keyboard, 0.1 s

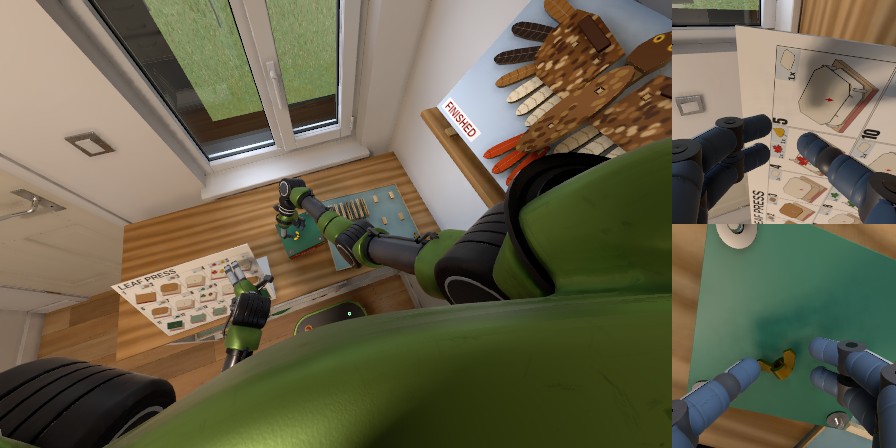R -175 889 387, 11 99 -7, 63 -2 78, 34, tips 0 -26 145, 12 26 146, -12 26 146. L -326 721 176, -60 37 71, 13 92 -37, 18, tips 0 18 146, 12 -17 146, -12 -17 147. Base. Head -20 64. Camera 1771, 0 90 43, 100 0 0

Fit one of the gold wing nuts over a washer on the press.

R> f3 w1 x2 thumb 0 -3 0 L> x1
